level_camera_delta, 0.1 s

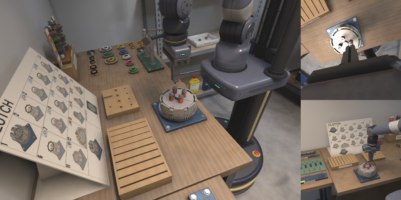R 58 322 514, 0 100 -1, -25 1 97, 4. Base. Camera 1344, -5 63 78, 100 8 0

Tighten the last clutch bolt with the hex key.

R499500500500440500496 B500500500
